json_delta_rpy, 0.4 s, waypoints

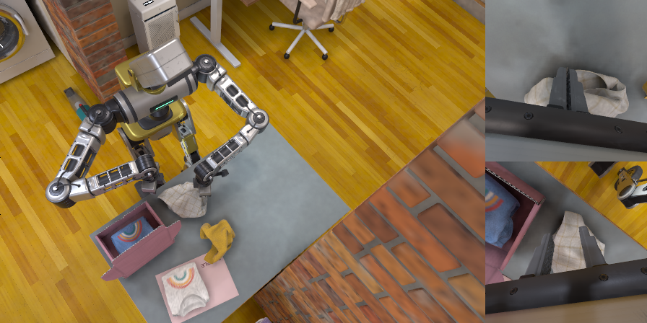R 307 -179 137, 0 0 -100, -80 60 0, 36. L 396 -3 35, 1 0 -100, 88 -48 1, 2. Base. Camera 874 -293 1546, -30 30 -90, 57 82 8

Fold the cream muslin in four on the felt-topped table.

{"right": {"position": {"x": 0.1, "y": -0.2, "z": -0.2}}, "left": {"position": {"x": -2.3, "y": 13.2, "z": 22.1}, "rotation": {"roll": 0.1, "pitch": 0.2, "yaw": 0.0}, "grip": 0.00}, "base": {"forward": 0.1, "left": 0.0, "turn_left": 0.0}}
